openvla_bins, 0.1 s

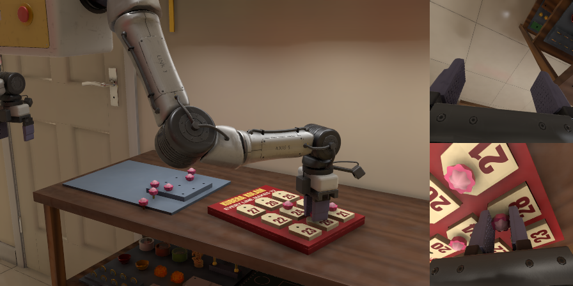R 237 164 1146, 1 97 25, 35 23 -91, 23. L -656 -25 1605, 1 97 26, 94 7 -32, 94. Camera 499, -1 -97 -26

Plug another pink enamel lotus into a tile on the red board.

128 128 128 128 128 128 104 128 128 128 128 128 128 255
